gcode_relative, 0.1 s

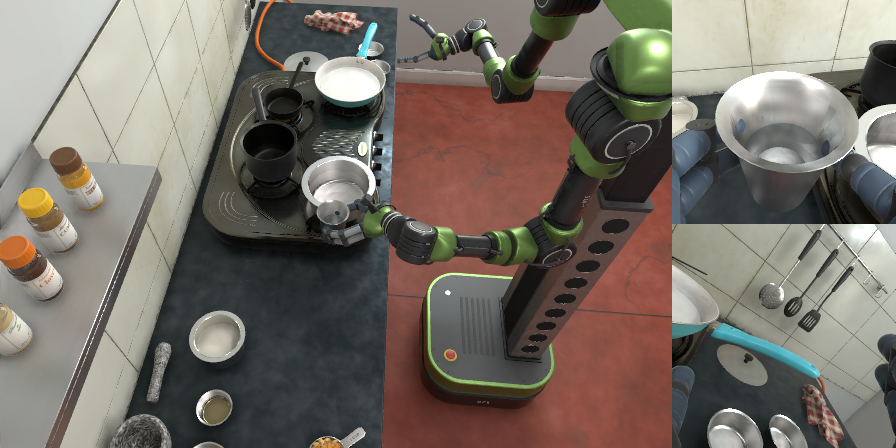R 402 -665 133, 97 -24 5, -21 -70 68, 126, tips 0 -75 145, 12 74 147, -12 74 147. L 575 202 203, 89 -19 -41, -24 -97 -6, 54, tips 0 36 145, 12 -36 147, -12 -35 146. Camera 499 973 1226, 6 -60 -80, -100 -9 0

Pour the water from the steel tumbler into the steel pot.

T2 G91 G1 X6.4 Y-16.8 Z-0.3 A2.4 B-0.7 C-0.5 S39.2
